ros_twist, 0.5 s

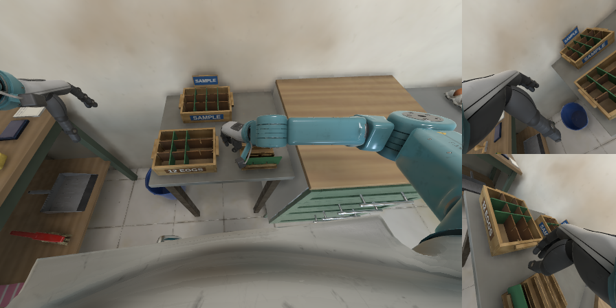R 428 -45 48, 9 4 -100, 83 54 10, 17, tips 15 31 125, 21 62 125, 4 63 125. L 451 334 203, 0 0 -100, -100 0 0, 96, tips 15 12 123, 21 -106 124, 4 -106 125. Camera 116 -8 518, 51 -6 -86, -12 -99 0

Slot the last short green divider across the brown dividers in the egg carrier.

right_twist: {linear: {x: -0.054, y: -0.176, z: -0.027}, angular: {x: 0.03, y: 0.01, z: -1.03}}
right_gripper: {position: 0.017}
right_thumb: {thumb_x: 0.000, thumb_y: 0.000, thumb_z: 0.000}
right_index: {index_x: 0.000, index_y: 0.000, index_z: 0.000}
right_middle: {middle_x: 0.000, middle_y: 0.000, middle_z: 0.000}
left_twist: {linear: {x: 0.000, y: 0.000, z: 0.000}, angular: {x: 0.00, y: 0.00, z: 0.00}}
left_gripper: {position: 0.096}
left_thumb: {thumb_x: 0.000, thumb_y: 0.000, thumb_z: 0.000}
left_index: {index_x: 0.000, index_y: 0.000, index_z: 0.000}
left_middle: {middle_x: 0.000, middle_y: 0.000, middle_z: 0.000}
